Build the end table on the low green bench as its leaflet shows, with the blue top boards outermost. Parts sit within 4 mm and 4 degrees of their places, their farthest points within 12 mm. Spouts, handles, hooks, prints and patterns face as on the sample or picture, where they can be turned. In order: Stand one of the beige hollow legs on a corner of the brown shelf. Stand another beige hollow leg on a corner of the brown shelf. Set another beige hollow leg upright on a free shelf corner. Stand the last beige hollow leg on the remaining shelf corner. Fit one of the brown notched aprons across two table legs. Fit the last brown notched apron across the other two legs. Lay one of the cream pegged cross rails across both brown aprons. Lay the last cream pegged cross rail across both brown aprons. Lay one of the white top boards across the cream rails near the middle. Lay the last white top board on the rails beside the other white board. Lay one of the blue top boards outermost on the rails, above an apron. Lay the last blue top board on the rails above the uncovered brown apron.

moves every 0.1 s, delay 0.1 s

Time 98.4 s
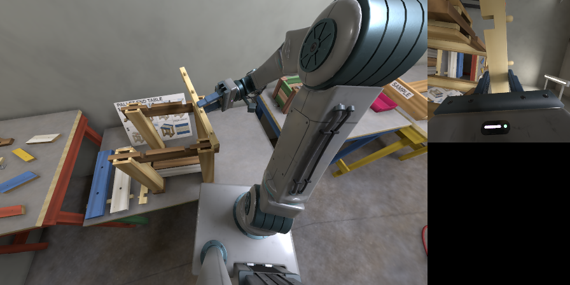C557 R479585337412508453502402480039e537521300

R471523500488514500500
R481531501489512499500
R491530502493507499500
R498523501497503500500e497507518
R500512500
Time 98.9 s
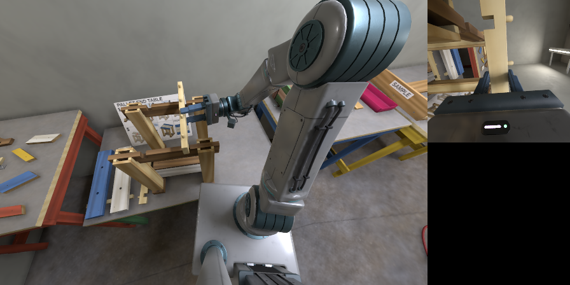C557 R465595337404500472500400500039e535523305

hold
R500500500
hold
R500501500
R501504499
R502507499501500500500
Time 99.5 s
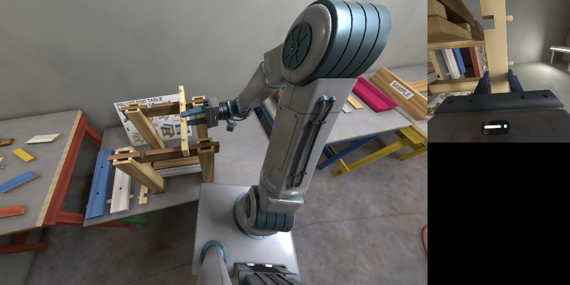C557 R465599337404500472500400500039e534525308

R502509500
R501509500
R500510500
R500512500
R500514500
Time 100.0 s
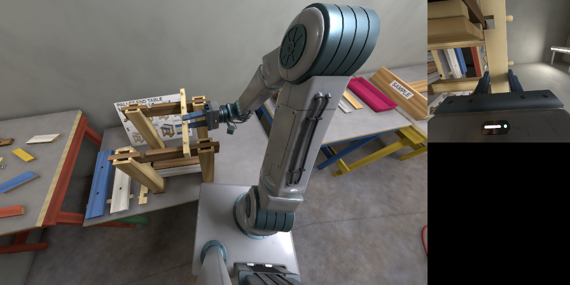C557 R466603337404500472500400499039e535526311

R500515500
R500515499
R500515500
R500514500
R500513500
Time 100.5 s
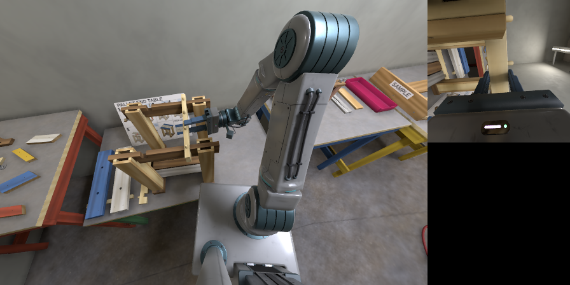C557 R466611337404500472501400500039e535531320

R500509500500500498500
hold
hold
R500506500
R500504500501500497518
hold
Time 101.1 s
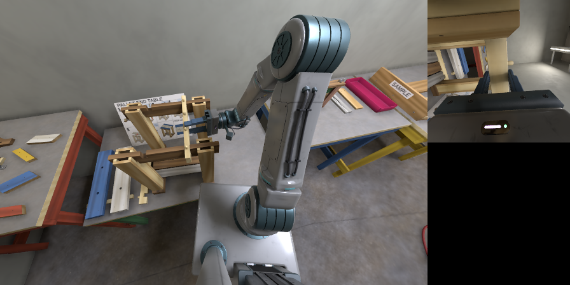C557 R466611337404498472502400500039e535532321

hold
hold
R502499500
R508499503
R516497504
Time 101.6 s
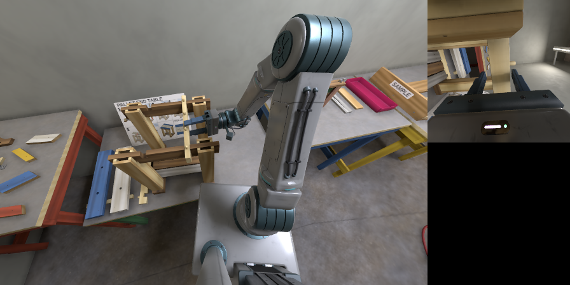C557 R466612337404501472500400499057e536531320

R522487502
R524475497
R519461489
R512452483
R508450480
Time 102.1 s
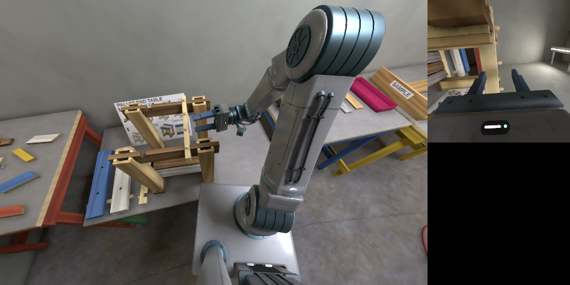C557 R476603336404501472499400499057e538526310

R507454481
R507464487
R505476491
R502488496
hold
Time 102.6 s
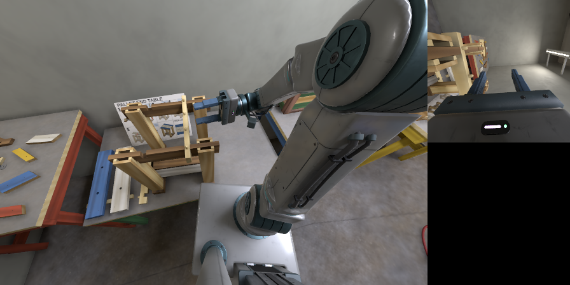C557 R479583328404501473499400499057e535517285

hold
hold
hold
B499500496
B497500489
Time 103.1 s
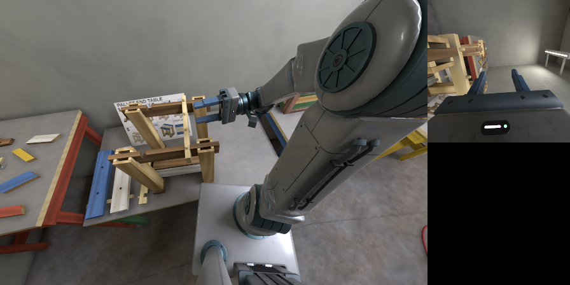C557 R479581328404501472499400499057e535517284

R501500500 B494500479
B491500469
B489500461
B486501453
B484501446
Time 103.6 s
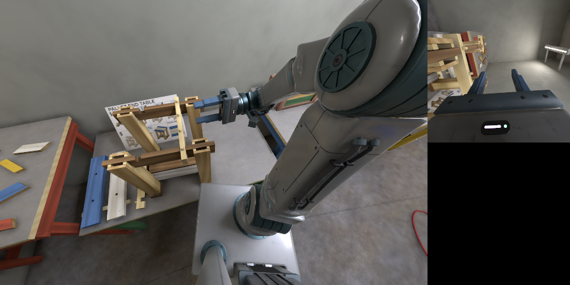C557 R479582328404501472499400499057e535517284

R501500500 B482501440
B481501435
B479501429
B478502423
B476502419
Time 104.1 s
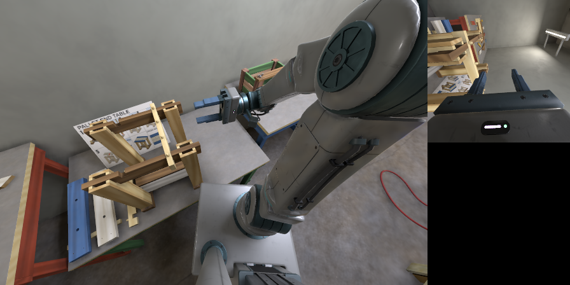C557 R480582328404501472499400499057e535517284

B476502416
B475502415
R500500500 B474502412
B474502411
B474503411
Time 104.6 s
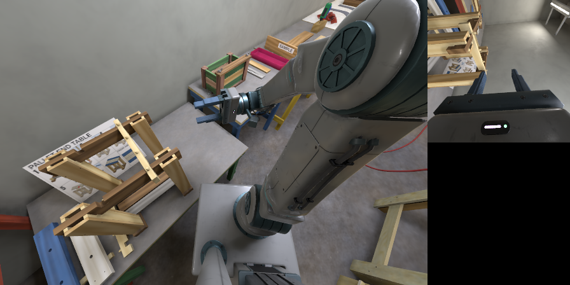C557 R480582328404501472499400499057e535517284

B475503413
B475502416
B476502421
B477502423
B478502425
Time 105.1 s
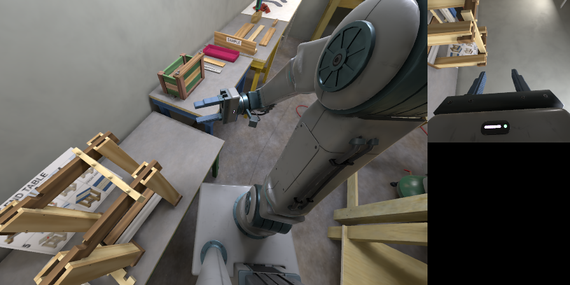C557 R480582328404501472499400499057e536517283

B480502432
B481502438
B484502445
B486501452
R499500500 B488501460
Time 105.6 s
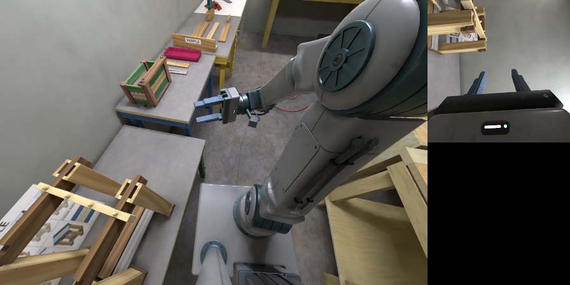C557 R480582328404501472499400499057e535517285

B490501467
B493501474
B495501483
R500500500 B498501491
B496501496
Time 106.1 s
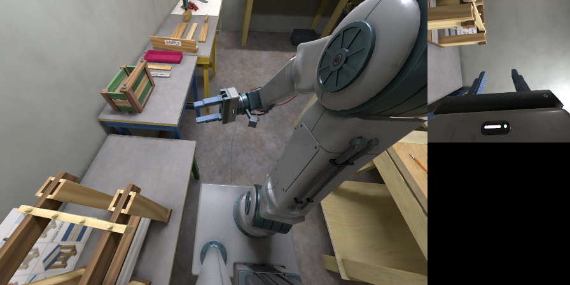C557 R479582328404501472499400499057e535517284

B488501497
B476501494
B465501494
B456501495
B448501493
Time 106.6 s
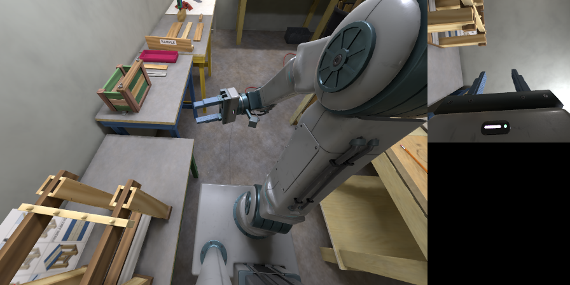C557 R479582328404501472499400499057e535517284

B441501490
B435501489
B431500488
B429500486
B428500485
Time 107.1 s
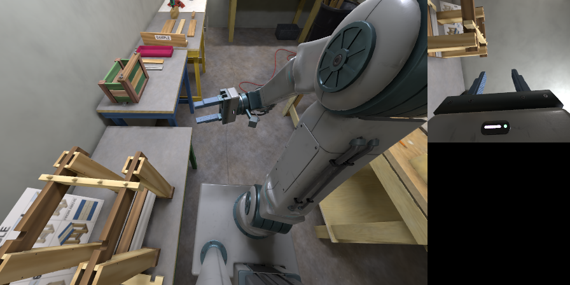C557 R479582328404501472499400499057e535517284

B429501483
B432500484
B437500485
B444500487
B451500487
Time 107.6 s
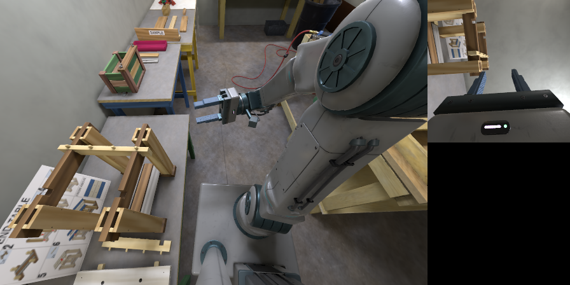C557 R479581328404501472499400499057e535517285

B460500489
B470500492
B481500494
B491500498
B498500503
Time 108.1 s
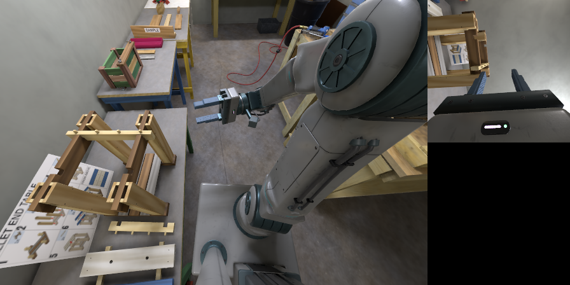C557 R479581328404501472499400499057e535517285

B501500513
B501500526
R499500499 B500500540
B499500551
B499500560
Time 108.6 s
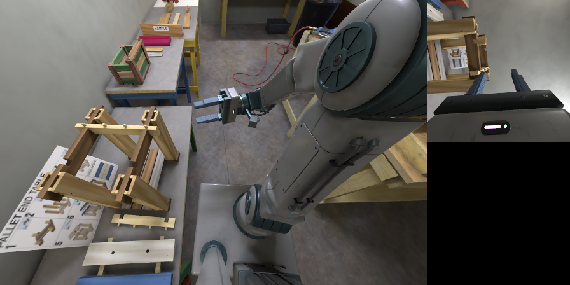C557 R479582328404501472499400499057e535517284

B500500568
R499500500 B500500574
B500500579
B500500583
B500500585
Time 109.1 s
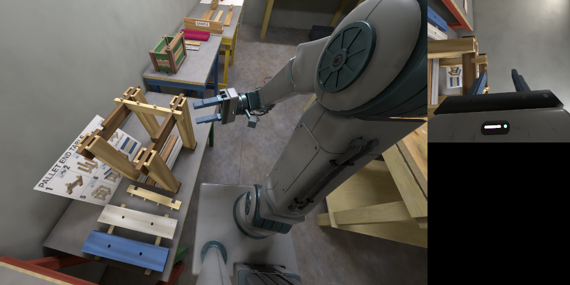C557 R479582328404501472499400499057e534517285

B500500584
B500500581
B500500576
B499500570
B499500562
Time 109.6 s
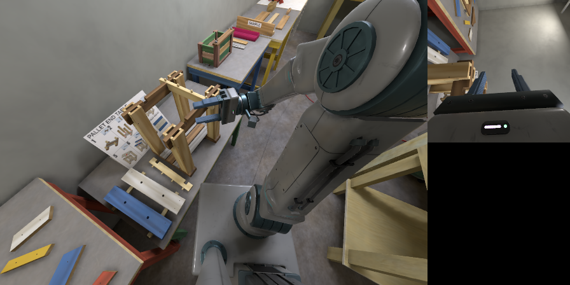C557 R479582328404501472499400499057e535517284

B500500553
B500500543
R501500501 B500500531
B500500519
hold
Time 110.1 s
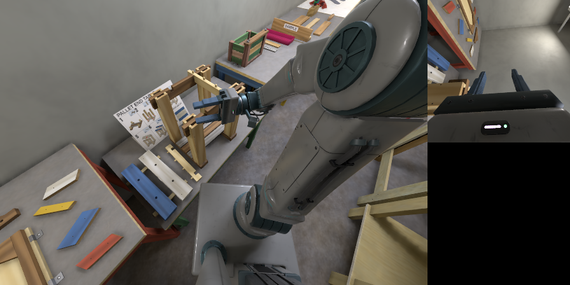C557 R479582328404501472499400499057e535517284

R501500501
hold
hold
hold
R493502502501500500500
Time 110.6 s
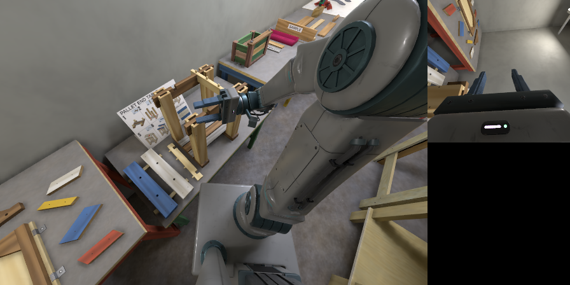C557 R479582328404501472499400499057e535517284

R484504505502499499500
R471500509504498500500
R459495511506497500500
R450492510508497500500
R446493507510497500500
